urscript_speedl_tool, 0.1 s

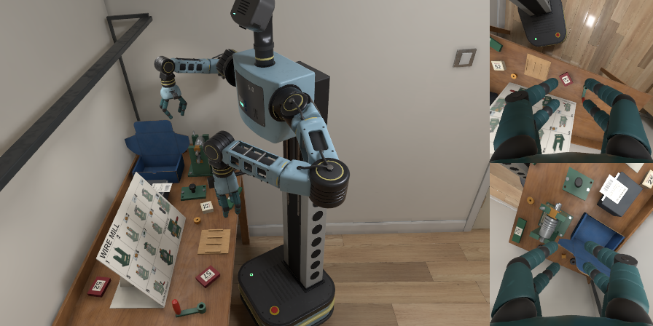R -377 755 1437, 0 100 -2, -89 -1 -45, 37, tips 19 -26 131, 19 26 131, -19 26 131, -19 -26 131. L -112 756 810, 1 100 0, 31 0 -95, 37, tips 19 27 131, 19 -26 131, -19 -26 131, -19 26 131. Base. Camera 1897, -5 59 80, 100 8 0

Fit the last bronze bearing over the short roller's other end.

speedl(in_tool([-0.253, -0.062, 0.002, 0.00, 0.00, 0.00]), a=5) # right
rq_move(171) # right
set_thumb([0.000, 0.000, 0.000]) # right
set_index([0.000, 0.000, 0.000]) # right
set_middle([0.000, 0.000, 0.000]) # right
set_ring([0.000, 0.000, 0.000]) # right
speedl(in_tool([0.000, 0.000, 0.000, 0.00, 0.00, 0.00]), a=5) # left
rq_move(170) # left
set_thumb([0.000, 0.000, 0.000]) # left
set_index([0.000, 0.000, 0.000]) # left
set_middle([0.000, 0.000, 0.000]) # left
set_ring([0.000, 0.000, 0.000]) # left
set_base([0.000, 0.000, 0.00])
